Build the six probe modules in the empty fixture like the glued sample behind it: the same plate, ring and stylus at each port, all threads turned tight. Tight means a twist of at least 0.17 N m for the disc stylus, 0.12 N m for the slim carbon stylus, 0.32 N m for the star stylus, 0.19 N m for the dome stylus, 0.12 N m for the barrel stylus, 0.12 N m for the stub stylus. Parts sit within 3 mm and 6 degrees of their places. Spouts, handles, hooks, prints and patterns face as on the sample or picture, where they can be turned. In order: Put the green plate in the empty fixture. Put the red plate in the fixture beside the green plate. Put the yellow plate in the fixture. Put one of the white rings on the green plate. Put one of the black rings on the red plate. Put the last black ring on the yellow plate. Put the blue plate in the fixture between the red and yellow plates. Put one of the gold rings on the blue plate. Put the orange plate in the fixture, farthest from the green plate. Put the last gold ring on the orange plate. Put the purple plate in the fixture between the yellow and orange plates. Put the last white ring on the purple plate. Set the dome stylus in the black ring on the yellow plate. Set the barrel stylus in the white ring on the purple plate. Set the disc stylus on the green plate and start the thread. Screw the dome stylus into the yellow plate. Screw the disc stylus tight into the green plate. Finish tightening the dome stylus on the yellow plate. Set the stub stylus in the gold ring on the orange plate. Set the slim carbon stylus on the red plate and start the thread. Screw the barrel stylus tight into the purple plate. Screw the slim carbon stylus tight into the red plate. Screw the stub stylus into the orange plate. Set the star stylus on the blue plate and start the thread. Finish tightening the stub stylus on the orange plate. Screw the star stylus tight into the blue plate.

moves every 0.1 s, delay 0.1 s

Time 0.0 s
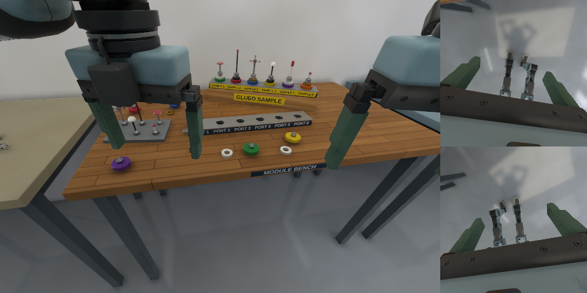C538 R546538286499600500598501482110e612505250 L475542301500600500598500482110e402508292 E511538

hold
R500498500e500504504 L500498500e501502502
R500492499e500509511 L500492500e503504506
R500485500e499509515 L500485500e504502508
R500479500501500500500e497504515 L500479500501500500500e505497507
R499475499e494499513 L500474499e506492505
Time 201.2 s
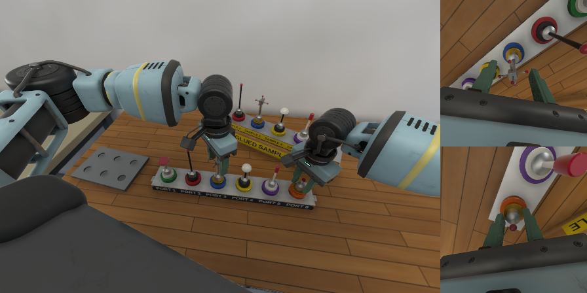C545 R557615323500600500442500581032e603550261 L496603332500600500441500580056e420543328 E524545

R500500500500447501500 L500499500500446501500
R500500500499448501500 L500500500500446500500e500499500
R500500500499447500500 L500500500500444500500
R500500500500447500500 L500500500499445500500
R500500500500447501500 L500499500499445500500e500498500
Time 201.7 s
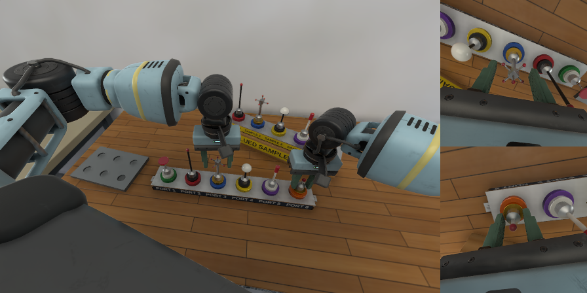C545 R557615323500600500400500495032e603550261 L496603332500600500401500489056e420542328 E524545

R500500500500447501500 L500500500500445501500
R500500500500448500500e500496500 L500500500500446501500
R501499500499447500500 L500500500500445500500
R500500500499447500500 L500500500500445500500e499498500
R499501500499447501500 L500500500499445500500
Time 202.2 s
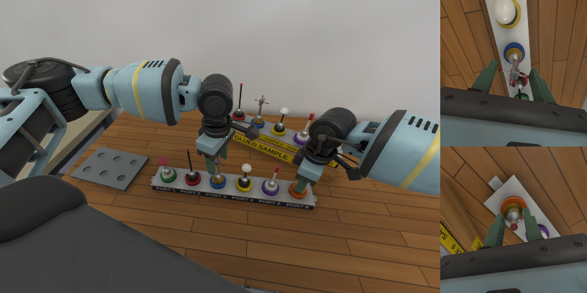C545 R557615323500600500451500413032e603549261 L496603332500600501459500409056e420542328 E524545

R500500500500447501500 L500499500499445500500
R500499500500447501500 L500499500499445500500e501498500
R500500500499447500500 L500500500500445501500
R500500500499447500500 L500500500500445501500
R500500500500448500500 L500500500500445500500e498499499
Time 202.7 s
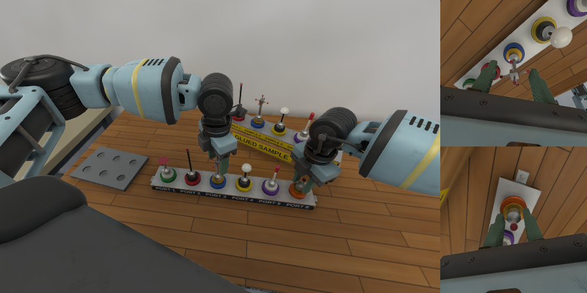C545 R557614323500600500547500412032e603549261 L496602332500600500558501419056e420541328 E524545

R500500500500447500500 L499500500500445500500
R500500500499448500500 L500500500499446500500
R500502500499450500500 L500501500499448500500e499499500
R500499501500465501500 L500499501500461500500
R500499500500486500468 L500499500500477500460
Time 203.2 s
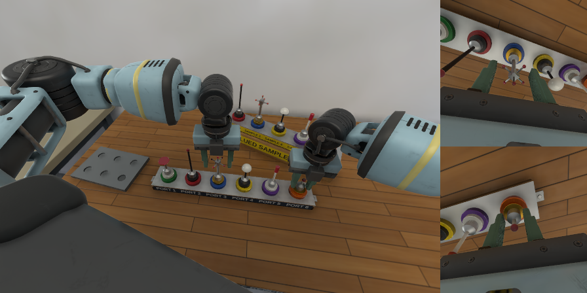C545 R557615323500600500599500487032e603549261 L496603332500600500600500504056e420541328 E524545

R500500500500517500500 L500500500500490500460
R500500500500543500500 L500500500500497500460
R500500500500553500500 L500500500500500500465
R500500500501555499500e500497501
R500500500501555499500 L500500500500500500500
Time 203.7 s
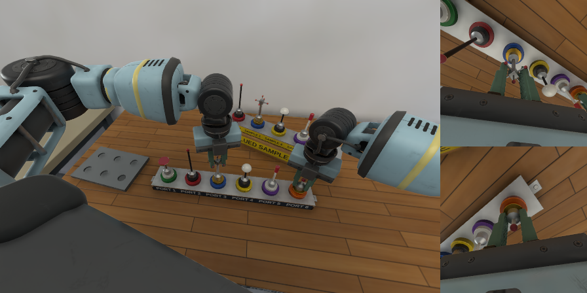C545 R557615323500600500577500437022e603550261 L496603332500600500598500519021e420541328 E524545

R500500500501555500500 L500500500500504500500
R500500500501555500500 L500500500500523500500e500498500
R500500500500555500500 L500500500500544500500
R500500500500555500500 L500500500500553500500
R500500500501555499500e499498500 L499500500500554500500e500500500
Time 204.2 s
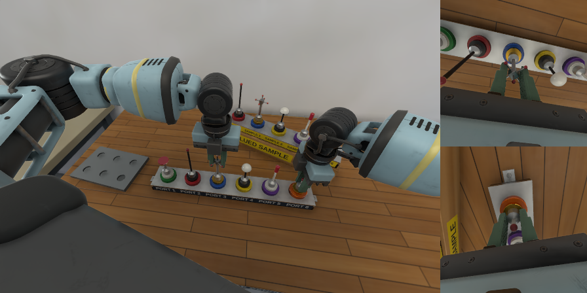C545 R557614323499600500484500401022e603549261 L496602332500600500597500474021e420541328 E524545

R500500500501555499500 L499501500500555500500
R500500500500555499500 L499501500501556500500e500499500
R500500501500554500500 L499500500501555500500
R500500500501555499500 L499500501501554501500
R500500500501555499500e500497500 L499501501501554501500e502499500
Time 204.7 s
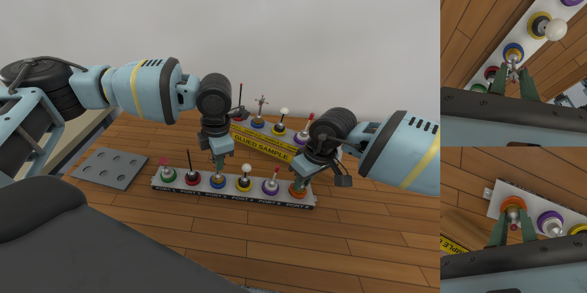C545 R557615323499600500407499464022e603549261 L496602332501600500526499404021e419541328 E524545

R501500500500555500500 L499500501501555501500
R501500500500554500500 L499500501501555500500
R500500500500554499500 L499501501501554500500e501499500
R500500500500555499500 L499501501502555500500
R500500500500552499500 L500501501502555500500
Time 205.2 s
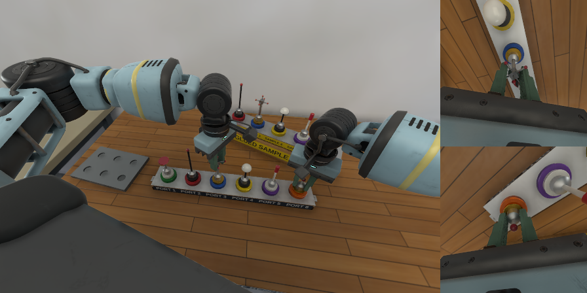C545 R557615323499600500422500562022e603550261 L496603332501600499431500428021e419542328 E524545

R500500500500536499500 L500501501502555500500
R500500500500518499500 L500501502502555500500e501498500
R500500500500509500500 L500501502502555500500
L500501502502555500500
L500501502501555500500e499500500
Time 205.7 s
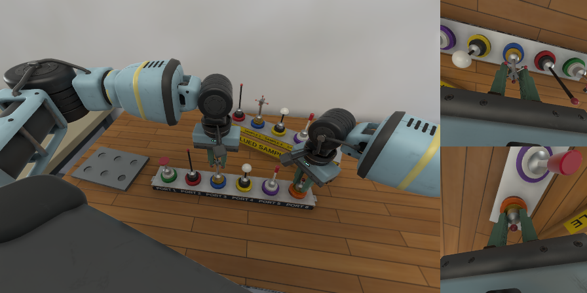C545 R557615323500600500456500590022e603550262 L496603332500600499403500524021e420543328 E524545

L500501502501554499500
L500501501502554499500
L500501501502552499500e500499500
L501501501501539499500
L501501501501523500500
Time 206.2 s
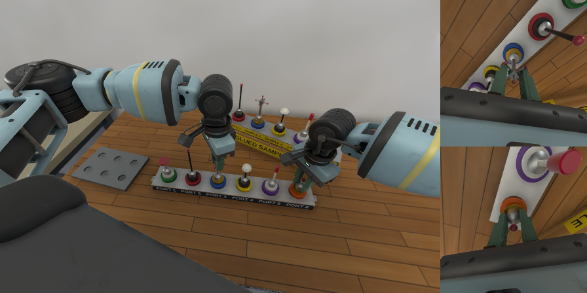C545 R557615323500600500456500590022e603550261 L496603332500600500467500595021e420543328 E524545

L501501501501511500500
hold
hold
R501500500500512500500 L500501501500499499535
R501500500500519500514
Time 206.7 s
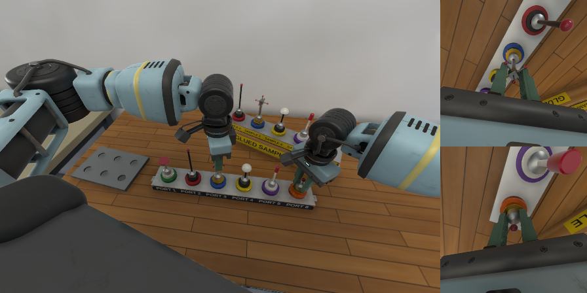C545 R557615323500600500457500590022e603550261 L496603332499600500481500598023e420543328 E524545

R501500500500514500500
R500500500 L501499500501500500500
hold
R499499500 L500500500500496500500
R500493500 L500500500500477500500
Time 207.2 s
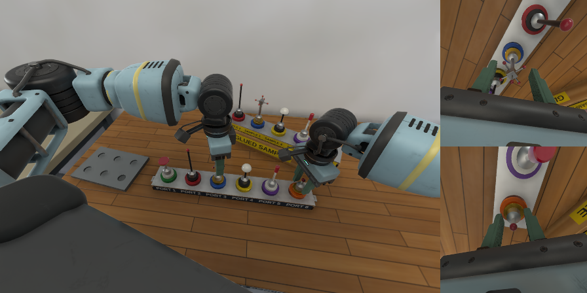C545 R557615323500600500472500596036e603550261 L496603333500600500480500598056e420543328 E524545

R500483501 L500500500500456500500e500498500
R500468501 L500500500500447500500
R500456500e500474500 L500500500499446500500
R500450500 L500500499499446500500
R500448500 L500500500500445501500
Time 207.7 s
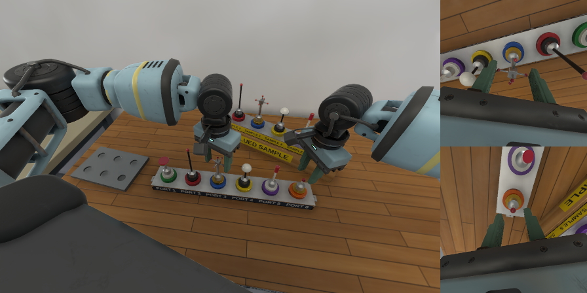C545 R557599323500600500472500596036e604543261 L496603333500600500413500549056e419543328 E524545

R500450500 L500500500500445501500e500497500
R500453500 L500500500500446500500
R500464500 L500500500500446500500
R499477501 L500500500499449500500e499499500
R500490501 L500500500499468500500
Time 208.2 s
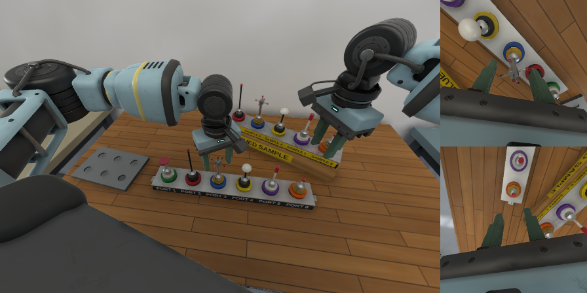C545 R557575323500600500472500596036e602530260 L496603333500600500413500451056e420543328 E524545

hold
L500500500500498501500
hold
hold
L500500500500477500500
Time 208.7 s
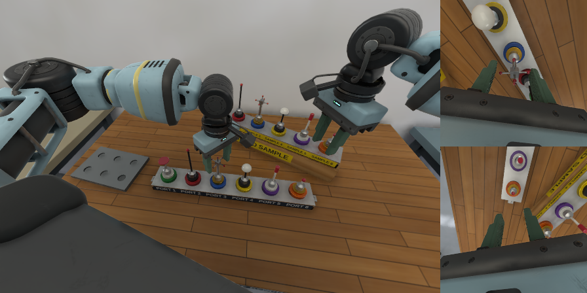C545 R557574323500600500472500596036e602529260 L496603332500600500424500435056e420542328 E524545

L500500500500454500500
L500500500500447500500e499498500
L500500500500446500500
L500500500499445500500
L500500500499445500500e500498500
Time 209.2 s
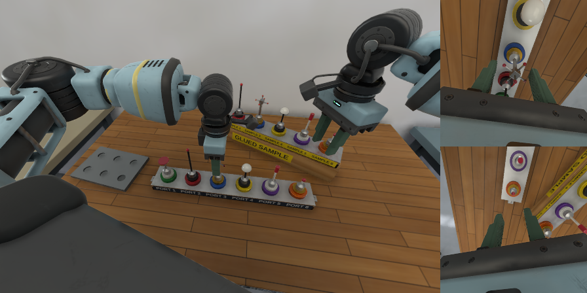C545 R557574323500600500472500596036e602529260 L496602332500600500500500400056e420542328 E524545

L500500500500445501500
L500499500500445501500
L500500500500445500500e500499500
L500500500500446500500
L500500500499446500500
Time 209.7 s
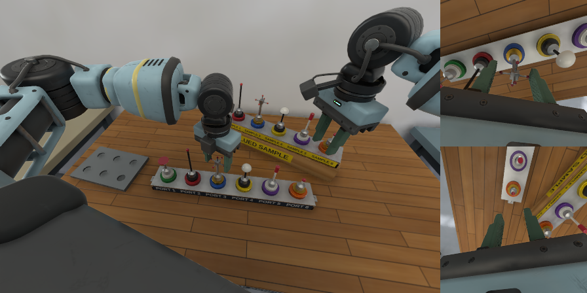C545 R557573323500600500472500596036e602529260 L496602332500600500586501450056e420541328 E524545

L500500500499448500500e498498499
L500500500500462500500
L500500500500477500500
L500501499500489500500
hold
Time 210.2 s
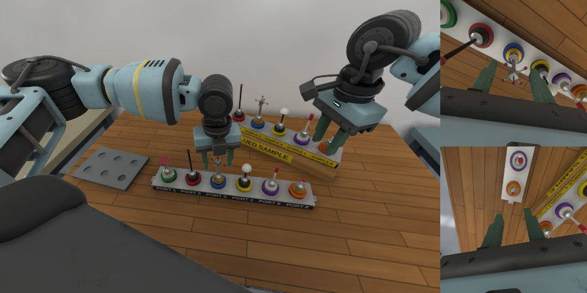C545 R557574323500600500472500596036e602529260 L496603333500600500598500518056e420541328 E524545

hold
L500500500500500500460
L500500500500500500460
L500501500500500500460
L500501500500500500462
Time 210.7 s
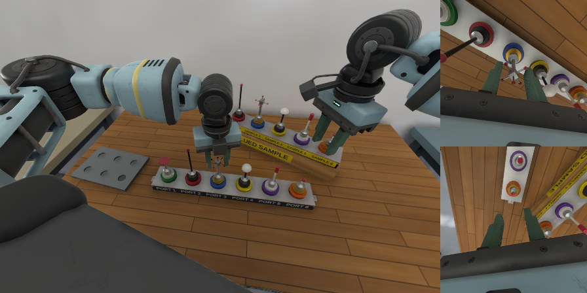C545 R557574323500600500472500596036e602529260 L496603333500600500598500519030e420541328 E524545

L500500500
hold
L500500500500504500500
L500500500500524500500
L500500500500544500500e499500500
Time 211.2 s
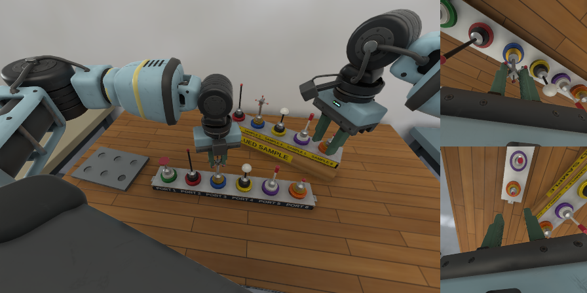C545 R557574323500600500472500596036e602529260 L496603332500600500599500512021e420541328 E524545

L500500500500553500500
L499500500500555500500
L499500500500555500500e500499500
L499500500501555500500
L499500500501555500500
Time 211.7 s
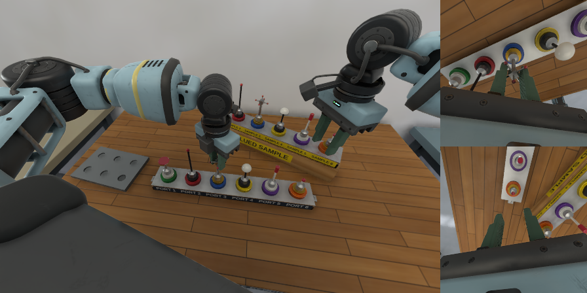C545 R557574323500600500472500596036e602529260 L496603332501600500564499423021e419542328 E524545

L499500501501555501500e503500501
L499500501501555501500
L499500501501555501500
L499500501501555500500e501498500
R499500500 L499500501502555500500
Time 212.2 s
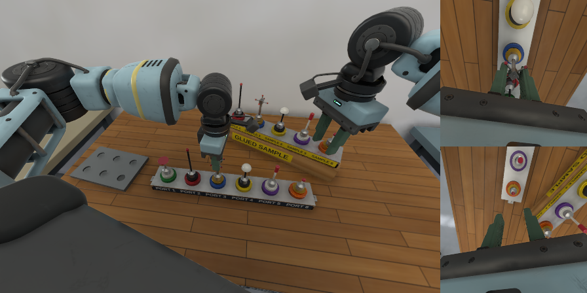C545 R557573323500600500472500596036e601529260 L496602332501600499466499406021e419542328 E524545

L499500501502555500500
L500500501502555500500e502499500
L500500502501555500500
L500500502501555500500
L500500501502555500500e500500500
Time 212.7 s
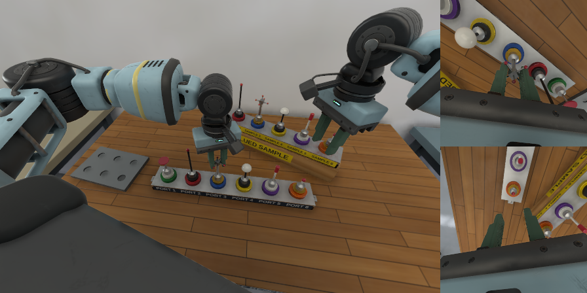C545 R557573323500600500472500596036e601529260 L496603332500600499401500483021e420542328 E524545

L500500501502554499500
L500500502502555499500e500499500
L500500502501555499500
L500500501501555499500
L500501501502553499500e500499500
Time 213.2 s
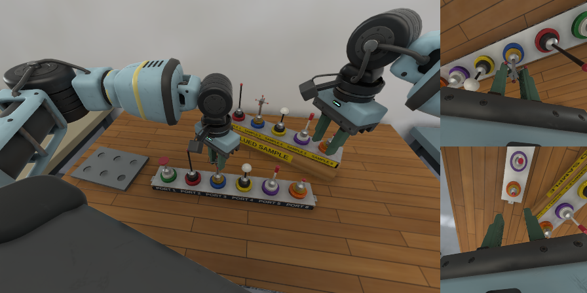C545 R557573323500600500472500596036e601529260 L496602332500600499435501576021e420543328 E524545

L501501501501538499500
L501500501501522500500
L501500501501511500500
hold
hold
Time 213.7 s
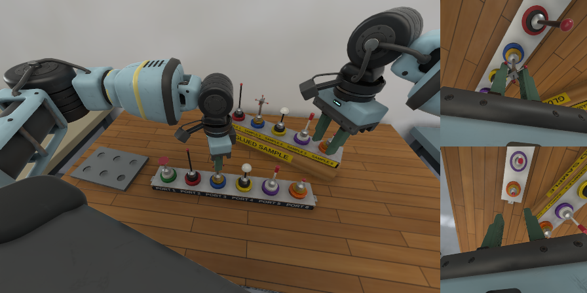C545 R557573323500600500472500596036e601529260 L496602332499600499482500598021e420543328 E524545

L500500501501499499535
hold
hold
hold
L500500499500497500500
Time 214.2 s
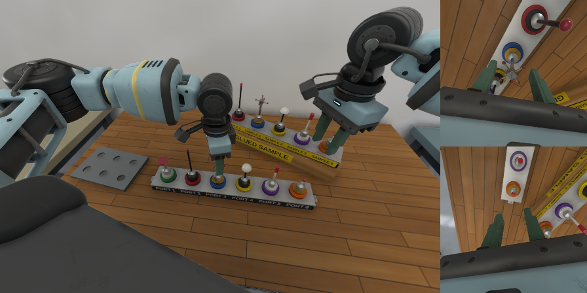C545 R557573323500600500472500596036e601529260 L496602332500600500481500598056e419543328 E524545

L500500499500479500500
L500500500500460500500e501498500
L500500500499451500500
L500500500499450500500
L500500500500449501500
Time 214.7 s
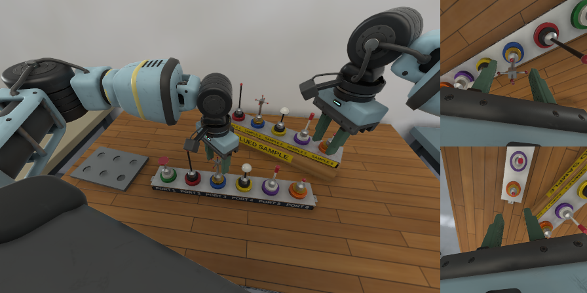C545 R557573323500600500472500596036e601529260 L496602332500600500429500570056e419542328 E524545

L500500500500450501500e501497500
L500500500500450500500
L500500500500449500500
L500501500499449500500e501499500
L500500500499449500500
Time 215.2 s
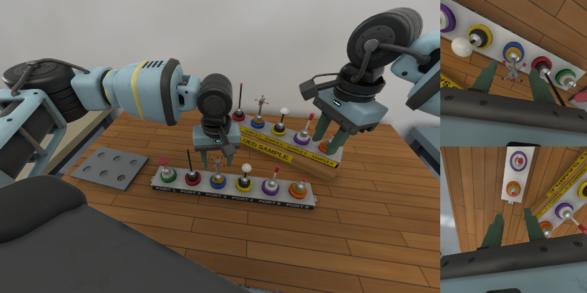C545 R557573323500600500472500596036e602529260 L496603332500600500402500482056e419543328 E524545

L500499500500450501500
L500500500500451501500
L500500500500450500500e500497500
L500500500500449500500
L500500500499449500500
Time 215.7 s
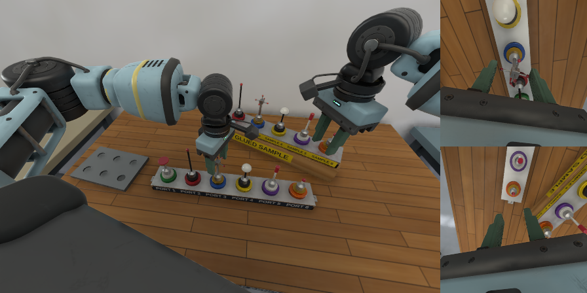C545 R557573323500600500472500596036e601529260 L496602332500600501458500409056e420542328 E524545

L500500500499453500500
L500500500500467500500e501497500
L500500500500483500500
L500500500500494500500
L500500500
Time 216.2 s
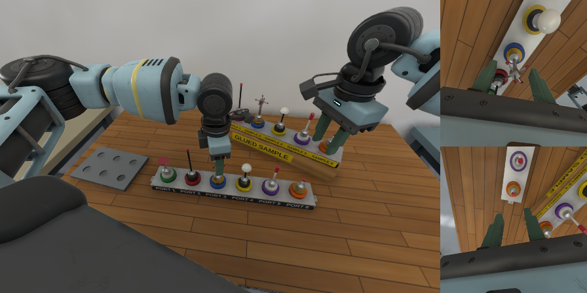C545 R557573323500600500472500596036e601529260 L496602332500600500519500402056e419541328 E524545

hold
L500500500500500500460
L500500500500500500460
L500500500500500500460
L500500500500500500460
hold
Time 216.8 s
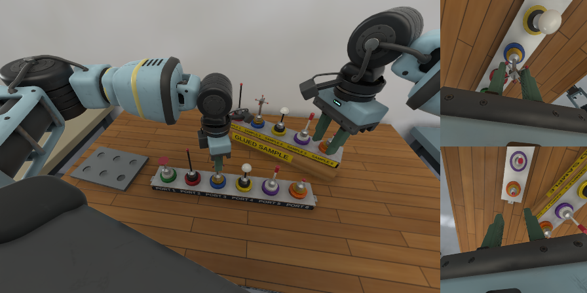C545 R557573323500600500472500596036e601529260 L496602332500600500519500402023e419541328 E524545

hold
L500500500500504500500
L500500500500522500500
L500500500500541500500
L500500500500549500500e500500500
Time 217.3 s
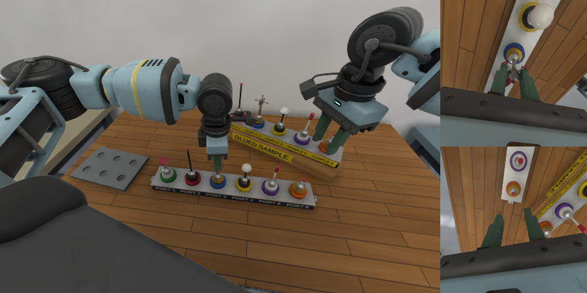C545 R557573323500600500472500596036e601529260 L496602332500600500496500400021e419541328 E524545

L499500500500550500500
L499500500500550500500
L499500500501551500500e501499500
L499500500501551501500
L499500500501551501500
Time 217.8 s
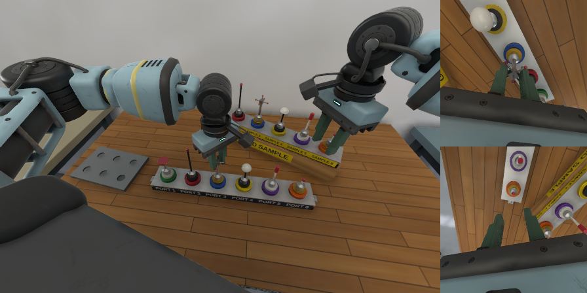C545 R557573323500600500472500596036e601529260 L496602332501600500416501446021e419542328 E524545

R500500500 L499500501501551501500e501499500
L499500501501548501500
L499500501501534501500
L499500501501518501500
L499500501501508501500
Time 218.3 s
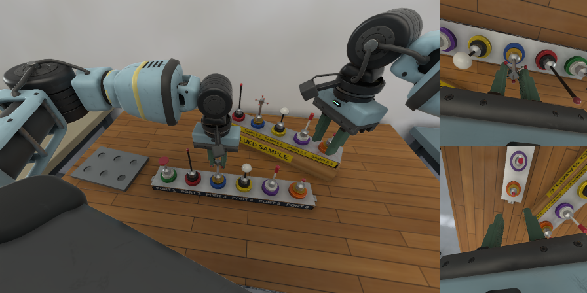C545 R557574323500600500472500596036e601529260 L496603332501600499402501519021e419543328 E524545

hold
hold
L499500501501526501500
L499500501501546500500e501498500
L499500501502539500500
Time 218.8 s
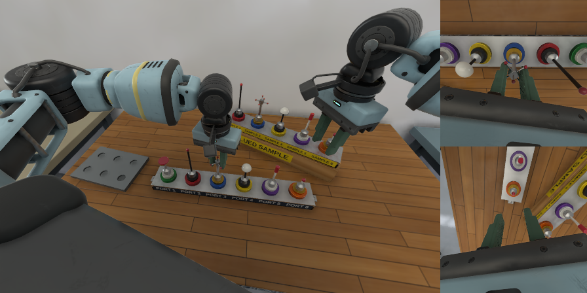C545 R557573323500600500472500596036e601529260 L496603332500600499411501545021e419543328 E524545

L499500501502524500500
L499500501501513501500
hold
hold
L500500501502513500500
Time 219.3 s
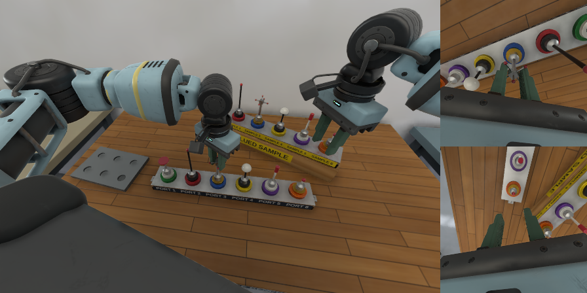C545 R557574323500600500472500596036e601529260 L496603332500600499426501567021e419543328 E524545

L500500501502520500500
L500500502501516500500
hold
hold
hold
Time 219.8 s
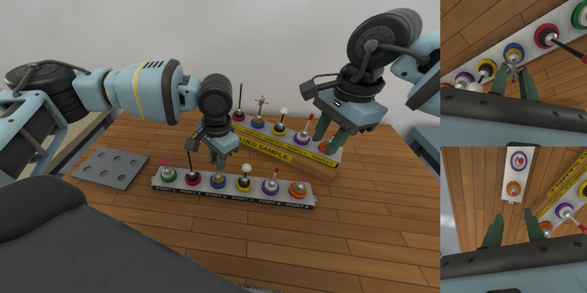C545 R557574323500600500472500596036e602529260 L496603332500600499437501577021e419543328 E524545

L500500501502513500500
L500500501502521500500
L500500501502517500500
hold
hold
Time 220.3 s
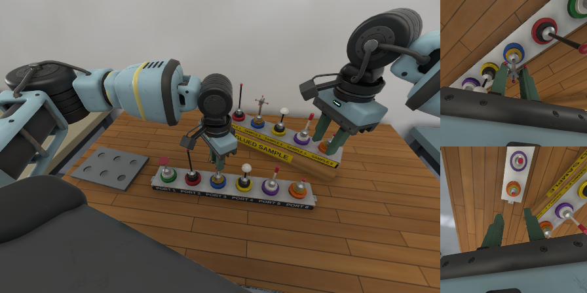C545 R557574323500600500472500596036e601529260 L496603332500600499449501586021e420544328 E524545

L500500501501513500500e500496500
L500500501501520500500
L500500501502517500500
hold
hold
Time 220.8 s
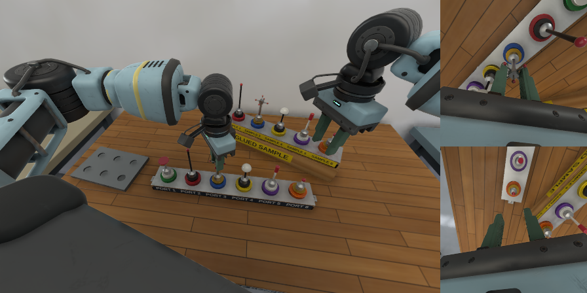C545 R557573323500600500472500596036e601529260 L496603332499600499458501591021e420543328 E524545

L500500501501510499529
hold
hold
L500500501501506500500
L501500500
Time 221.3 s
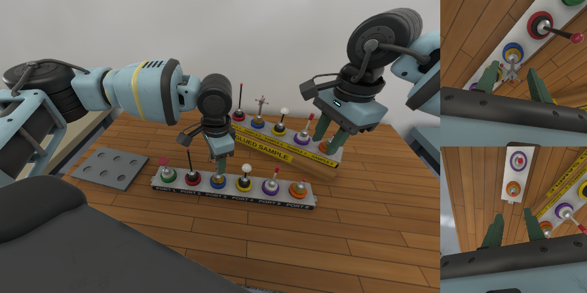C545 R557573323500600500472500596036e602529260 L496603332500600500464500593050e419543328 E524545

hold
L500496500
L500488500
L500476500
L500463500
